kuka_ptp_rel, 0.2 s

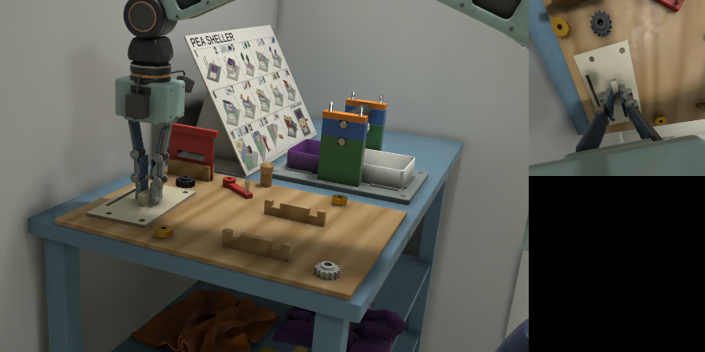R joints -13 62 -3 55 4 64 96, 678 134 901, 0 0 -100, -100 -7 0, 13. Torso joints 390. Base. Camera 116 995 1262, 36 -88 -31, -91 -40 6

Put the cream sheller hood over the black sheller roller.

PTP_REL {A1 -0.05, A2 -1.39, A3 -0.09, A4 0.13, A5 0.01, A6 1.22, A7 0.00}
GRIP(0.0)
